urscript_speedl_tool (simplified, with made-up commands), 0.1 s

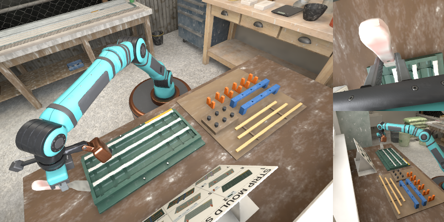R -394 553 206, -23 96 -15, -54 1 84, 25. Base. Camera 695, -7 74 67, 100 9 0

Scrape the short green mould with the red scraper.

speedl(in_tool([-0.037, 0.001, 0.011, 0.00, 0.00, 0.00]), a=5)
rq_move(254)
set_base([0.000, 0.000, 0.00])
